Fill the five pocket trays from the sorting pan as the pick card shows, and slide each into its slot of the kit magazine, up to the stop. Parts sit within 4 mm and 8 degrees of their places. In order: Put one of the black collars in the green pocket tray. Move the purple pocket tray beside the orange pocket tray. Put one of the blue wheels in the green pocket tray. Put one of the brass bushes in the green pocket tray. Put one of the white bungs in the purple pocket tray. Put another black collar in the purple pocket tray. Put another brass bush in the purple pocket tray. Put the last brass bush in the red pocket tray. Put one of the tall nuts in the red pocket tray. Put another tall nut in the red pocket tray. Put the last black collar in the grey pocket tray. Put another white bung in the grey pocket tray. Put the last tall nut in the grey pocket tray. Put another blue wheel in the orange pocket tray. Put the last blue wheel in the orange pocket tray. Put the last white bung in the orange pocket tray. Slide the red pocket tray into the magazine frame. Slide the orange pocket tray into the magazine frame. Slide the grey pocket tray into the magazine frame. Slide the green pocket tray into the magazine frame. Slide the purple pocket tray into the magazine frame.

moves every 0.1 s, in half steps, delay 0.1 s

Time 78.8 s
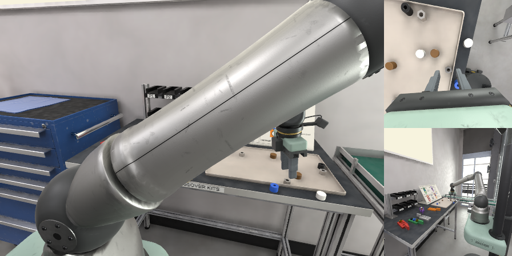C520 R578585382517599501502500400040e542493302

R500520500
R500540500500498500500
R500536500
R500522500
R500510500
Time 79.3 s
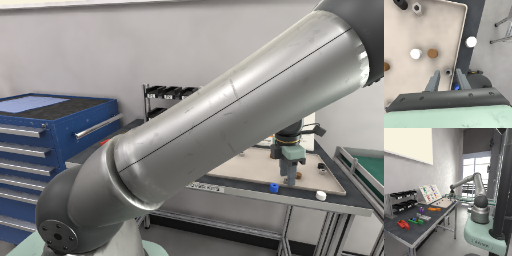C520 R578592382517599501503500400040e543495303

R500504500
hold
R500500500500500500461
hold
hold
hold
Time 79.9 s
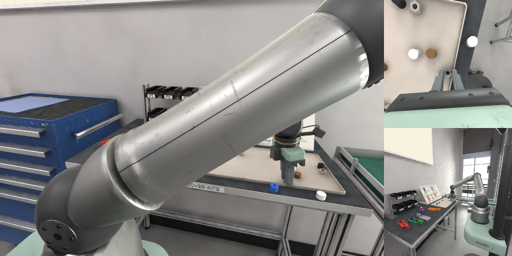C520 R578592382517599501503500400018e544496304

R500498500
R499478501500498500500
R493456504500496500500e488482492
R479448511500490500500e484478493
R469454515500486500500e484478496
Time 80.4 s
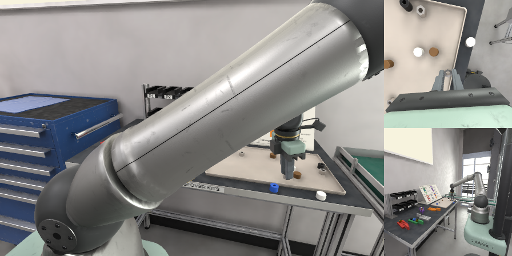C520 R577586383517598502506501400018e542494303

R478470509e490488499
hold
hold
hold
R478500512500496500500
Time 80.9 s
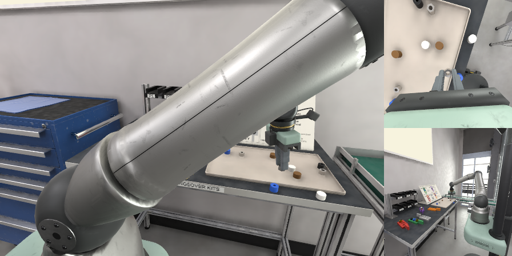C520 R573581385517598502511500401018e540491302

R453500524500494500500
R431500536499494499500
R415500544500492500500e487486537
R407500547500492500500e489488539
R407498547500492500500e487488543
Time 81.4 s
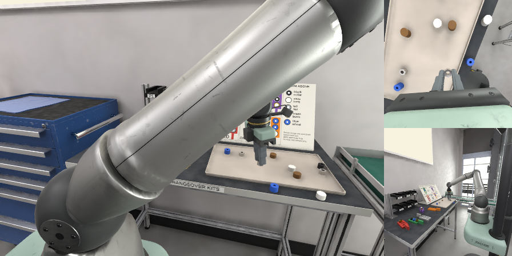C520 R556581393517598503517500401018e538488308

R407500547500490500500e486490547
R405500546499490501500e485492549
R407500547500492503500e483494553
R407500547501492501500e482496554
R407500547500492500500e482498557
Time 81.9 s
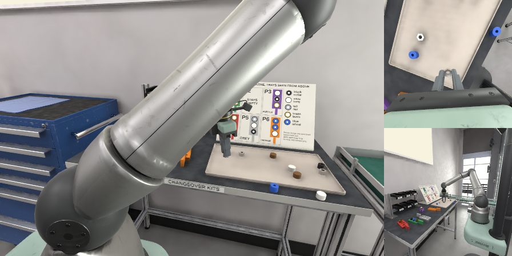C520 R528581408517598504526500403018e532485325

R407500547500492500500e481502562
R407500547500490500500e478504562
R407500547500490500500e477506563
R407500547501492501500e473508565
R407500547501492501500e470510565
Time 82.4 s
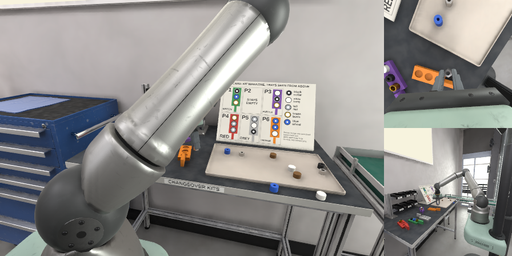C520 R504581420517598505533500406018e527485339

R407500547500490500500e467512568
R407500547500490500500e464514568
R407500547501492501500e461518565
R407500547501492501500e457520564
R408500546500490500500e453522565
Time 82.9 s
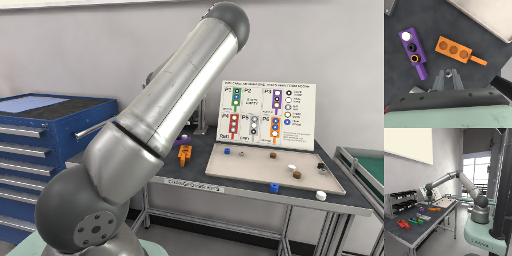C520 R478581433516599507541500409018e518489357

R408500546500490500500e448522564
R407500547500492500500e446526561
R407500547500492500500e441528560
R407500547501492501500e437528556
R407500547503490500500e434530553
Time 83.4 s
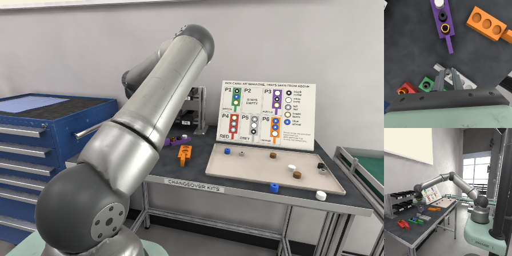C520 R453581446515599508549499413018e503496375

R407504547501490499500e430536552
R408508546500492500500e425538548
R408510546501492501500e424540544
R412512544501492501500e424542538
R432512535501492499500e434536526
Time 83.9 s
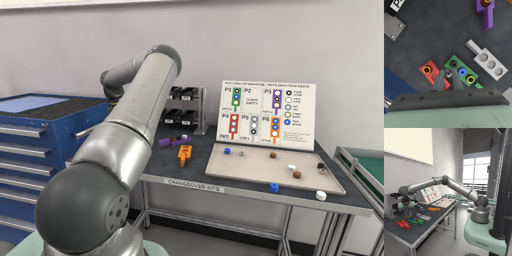C520 R427583458514599509556500417018e483506389

R453510524
R475504512501498501500
hold
hold
hold
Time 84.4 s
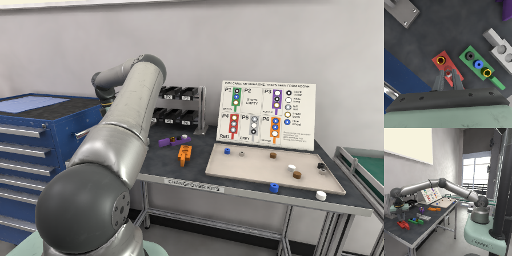C520 R418585463514598510558500419018e472512393

hold
R500518500
R499536499
R499534499
R500520500
hold
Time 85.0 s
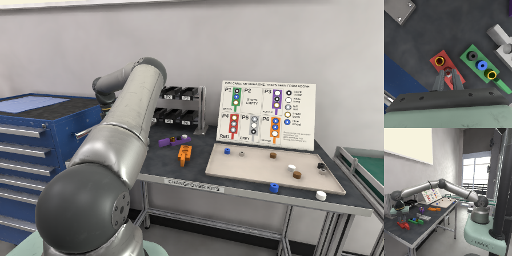C520 R418590463514599510558500419018e472514394

R500504500500500500515
R500502500500500500512
hold
hold
R500496500
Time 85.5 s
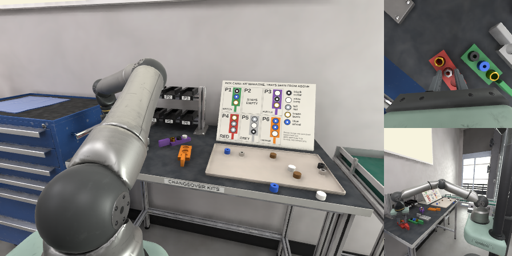C520 R418592463514599510558500419030e472515394

R501476499
R508454497
R539450490e536470485
R572462482499500501500e567468478
R591478478497500503500
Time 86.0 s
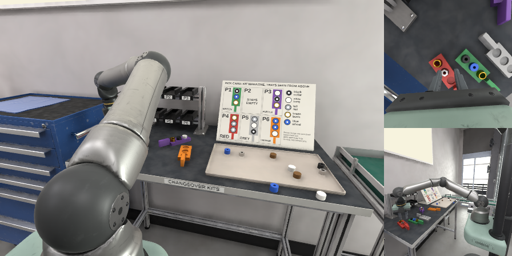C520 R426582461514599510558500419030e480508390

R595492474496498504509
R597498475
R600500475497500503500e579484462
R600502475497500503500e578490460
R600500475497498503500e572490458
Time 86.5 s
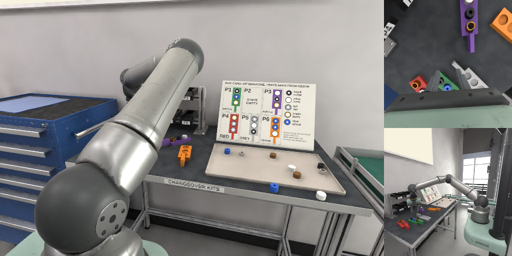C520 R450581455511599508559500419039e498503382

R598498474497498503500e566490455
R600500475497500503500e562492454
R600502475497500503500e559494454
R598500474497498503500e556496454
R598500474497498503500e552500453
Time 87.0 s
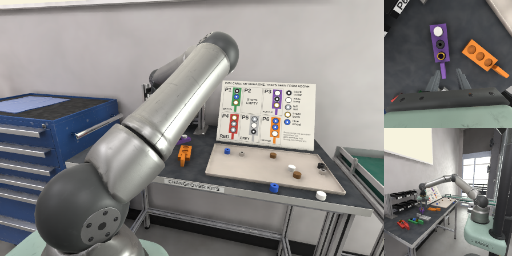C520 R478581448508600506560500420039e516500369

R600500475497500503500e549502453
R598500474497500503500e545504455
R600500475497500503500e544506456
R600500475497500503500e541510456
R600500475497498503500e538510459
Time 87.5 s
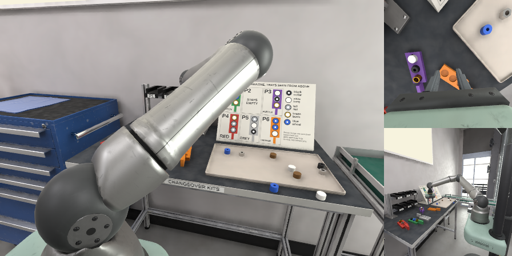C520 R506581441504600504560500420039e530501356

R598500474e534512461
R597502475499500501500e531514464
R597506475497500503500e530518468
R600510475497498503500e530520471
R597514475497498503500e527524474
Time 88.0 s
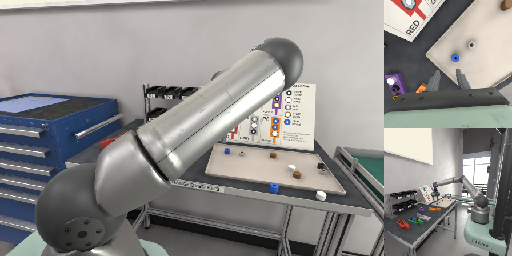C520 R533582434502600502561500421039e540505345

R591516476e525526479
R573516480497500500500
R550512487
R527506495500500500500
hold
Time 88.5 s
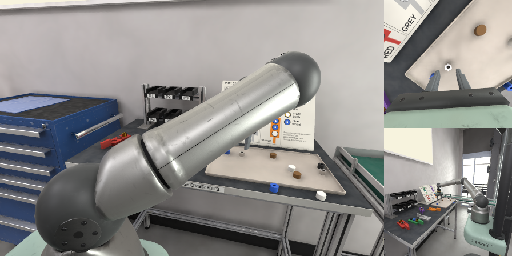C520 R553585428500600500562500421039e545510340

hold
hold
R499508504
R499516507500502500500
R499524504
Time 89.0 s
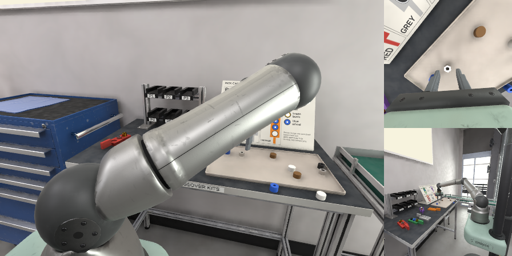C520 R553587429500600500562500421039e546511340

R500528500
R500526500
R500518500
R500510500
hold
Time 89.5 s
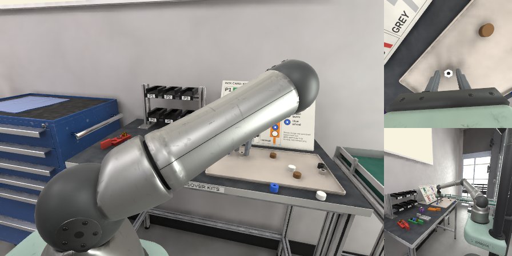C520 R553593429500600500561500421039e546514341

hold
R500500500500500500461
hold
hold
hold
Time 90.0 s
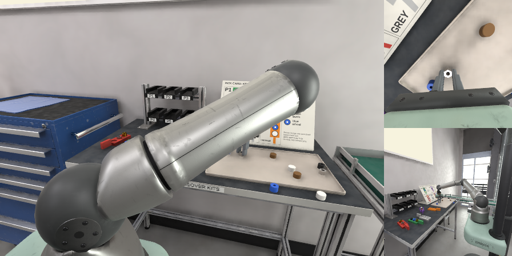C520 R553593429500600500561500421019e546514341

R500496500
R497476500500502500500
R493456502e494484495
R477448504500504500500
R468454505500506500500
R476472505
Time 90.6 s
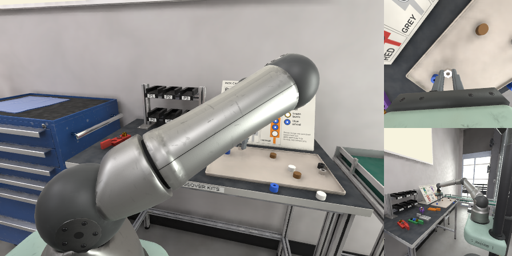C520 R551585430500600500559500420019e545510341

R493490502
R500500500
hold
R496500502
R477500504
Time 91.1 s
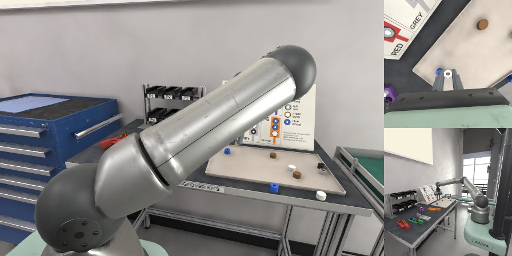C520 R547581430500600500558500419019e544508341

R452500507
R427500514e485490519
R409500519e481490526
R400500519e477488531
R399500518e473486535
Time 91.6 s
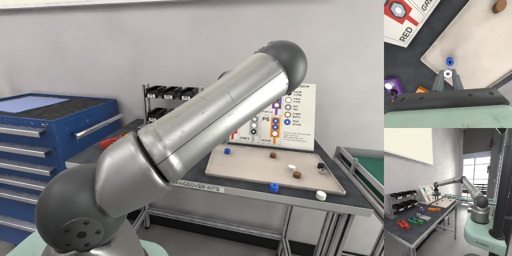C520 R532582433500600500558500419019e540505345

R400500519e472488536
R399500521e469490539
R400500519e466492542
R399500518e463494542
R399498518e462496544
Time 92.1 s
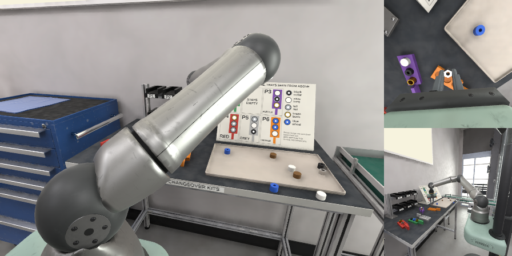C520 R504582438500600500558500419019e532502355

R400498519e458498545
R400500519e456500547
R400500519e454502547
R400500519e451504547
R400500519
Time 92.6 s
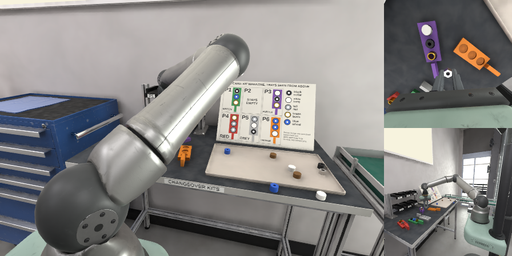C520 R476581444500600500558500419019e520502367

R400500519
R400500519
R400500519e439514545
R400502519e438520543
R400504519e432520541
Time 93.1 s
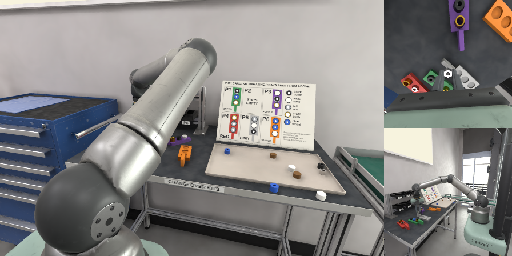C520 R448581449500600500558500419019e504504380

R402506518e428520539
R402510518
R407514517
R425512513
R448508509
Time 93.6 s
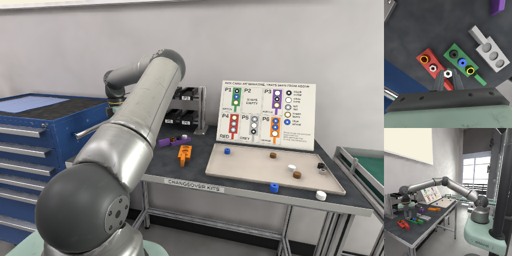C520 R421584454500600500558500419019e483509390

R475504507
hold
hold
hold
R499518499
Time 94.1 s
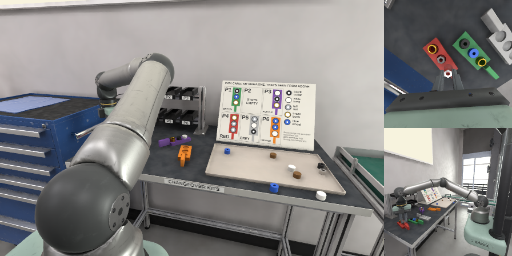C520 R414585455500600500558500419019e478511392

R499536499
R500534500e503520508
R501520499
R501510499
R500504500500500500514
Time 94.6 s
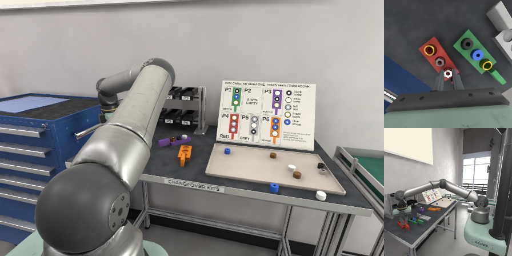C520 R414591455500600500558500419019e478515393

R500502500500500500512
hold
hold
R500494500
R500472500
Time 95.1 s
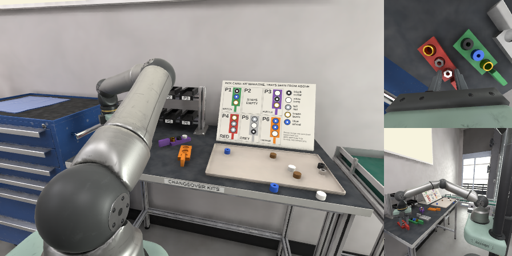C520 R414592455500600500558500419031e478515393

R510452498500502500500
R545450490
R580460482499504499500e564464469
R600478478500504497500e577468465
R602494475501504499504e579470459
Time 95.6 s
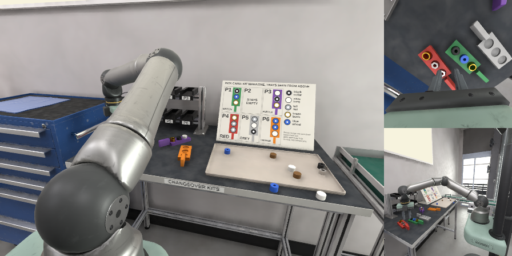C520 R424582453501600500557500418031e486508389

R605500475501504499500e576474456
R608500475500506497500e572478455
R605500475500506497500e566480452
R607500474500504497500e563482450
R607500474500504497500e560484447
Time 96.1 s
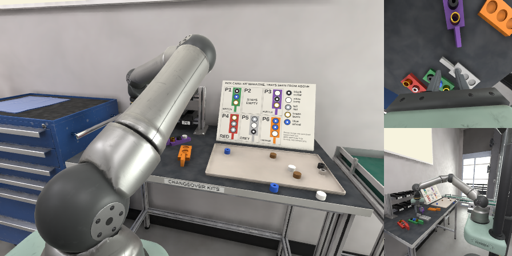C520 R453581446503600502553500415035e506500376

R607500476503504497500e556484446
R605500475503504497500e553486446
R605500475500506497500e549490447
R605500475500506497500e543492448
R608500475500504497500e542494446
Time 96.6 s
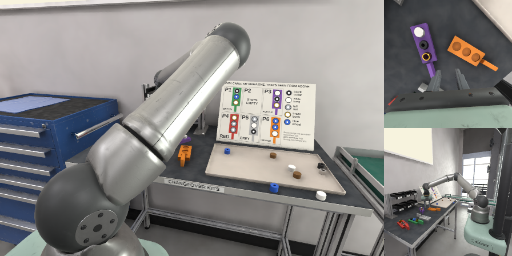C520 R482581439505600503549500413035e522497361

R607498474500504497500e539496446
R605500475501506499500e536500449
R605500475501506499500e535502451
R608500475500504497500e532504454
R607500476501504496500e528506455
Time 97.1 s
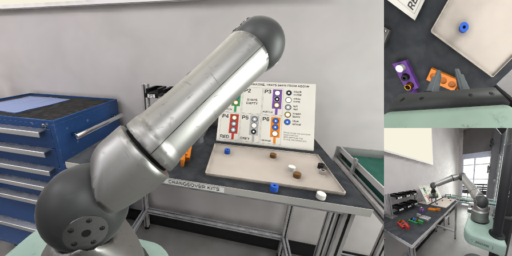C520 R512581432507600504545500411035e533496347

R605500475501504496500e525506458
R605500475500506497500e526508461
R608500475501506499500e526512464
R608500475503504497500e523514467
R607500474501504496500e520516470
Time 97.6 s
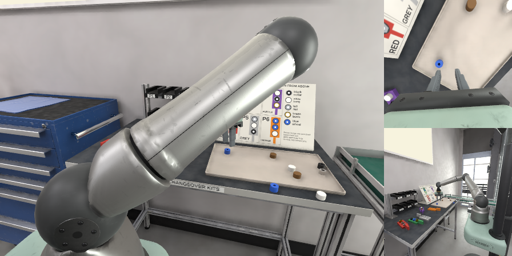C520 R542581425509599504541500409035e540498335

R605500475500506497500e520518475
R605500475500506497500e519520480
R605502475501504496500e519522482
R605500475501504496500e518524484
R605500475501504499500e517526491
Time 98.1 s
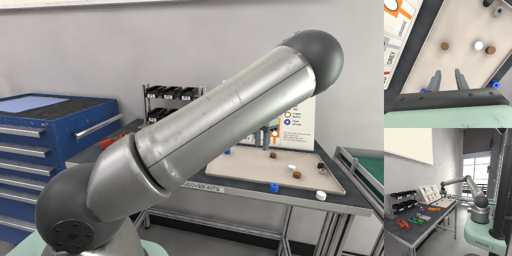C520 R571581418512599505537500407035e546504329

R605502475501504499500e517530497
R608504475501506496500e517534502
R608506475501506496500e516538507
R604512477501504496500e515544514
R598516477501504496500
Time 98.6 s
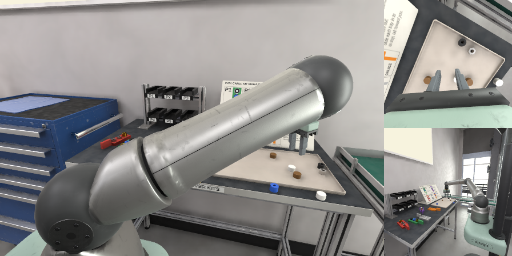C520 R601582411514599505532500405035e551513328

R580516482500504497500
R556512487
R528506496
R508500500
hold
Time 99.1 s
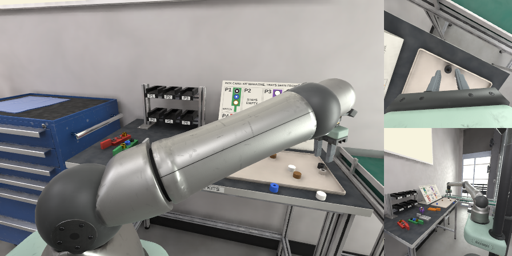C520 R620585407516599505530500405035e553523334

hold
R500518500
R500536503501502499500
R500534503
R500520500500500500500
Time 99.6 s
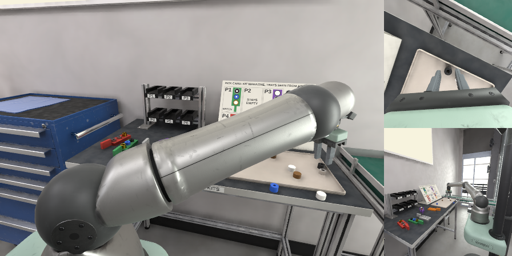C520 R620589407517598505530500404035e553524334

R500510500
R500504500
hold
R500500500500500500466
hold
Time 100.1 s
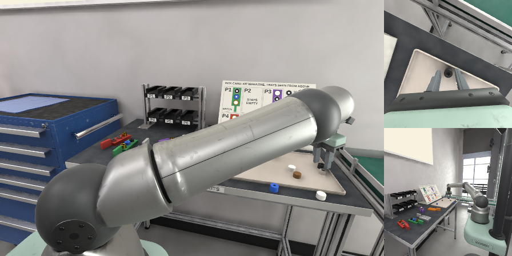C520 R620592407517598505530500404035e553525334

hold
hold
R500496500
R497476500500498500500
R490456502500496500500
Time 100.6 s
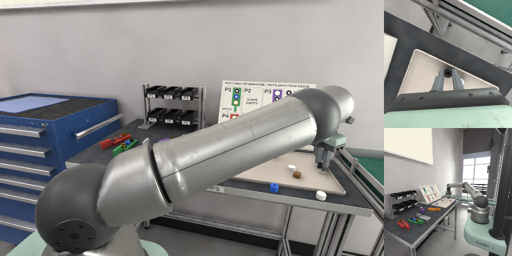C520 R620591407517598505530500405020e553525334

R477448504500490500500e497472486
R468454505500486500500
R477472504
hold
R499500501
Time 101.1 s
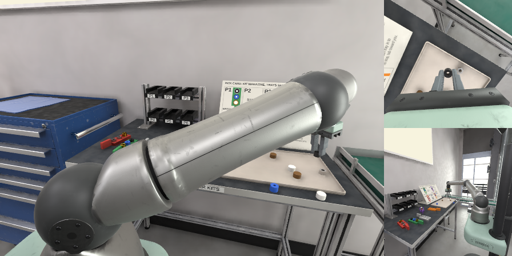C520 R614580408517598506537500407020e552518331

hold
R497500500500498500500
R476502505500496500500
R448500509500494500500
R421498514500490500500
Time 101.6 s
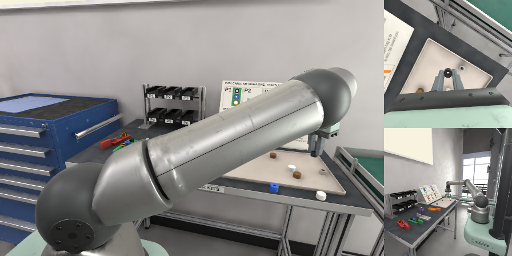C520 R610581409516598507539500408020e552517330

R403500519500488500500e489464473
R395500519499488501500e488468478
R395500519499486501500
R395498519501486501500
R395500519501488501500
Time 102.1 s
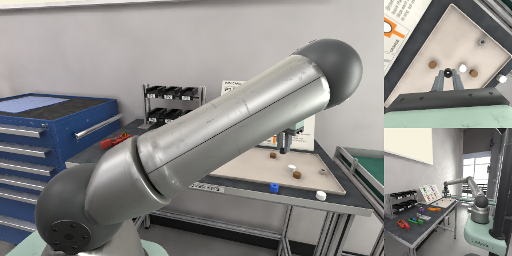C520 R583580414516598508549499413020e549507324

R395500519499488501500e485474505
R393500521499486501500e486480509
R393500521499486501500e482480513
R395500519501488501500e481480518
R395500519500488500500e481480520
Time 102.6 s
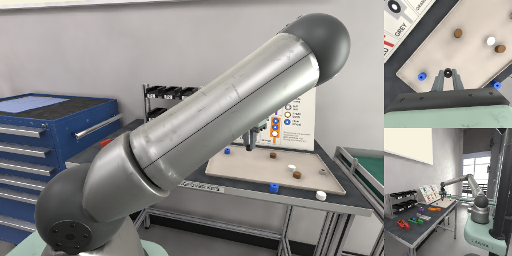C520 R554580419514598510560500420020e544499325

R395500519499486501500
R393500521499486501500
R395500519500488500500
R395500519501488501500e479490535
R395500519501486501500e480496539
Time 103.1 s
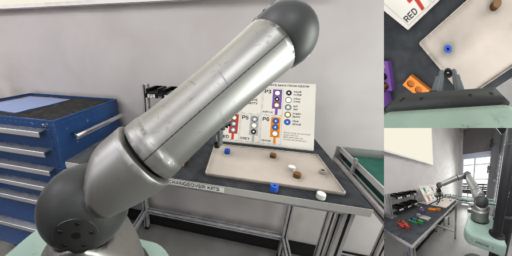C520 R524580424513598512569499428020e537493333

R395500519500486500500e476494543
R395500519500486500500e471494549
R396500521499488501500e468496549
R396500521499488501500e465500552
R393500521500486500500e464502554
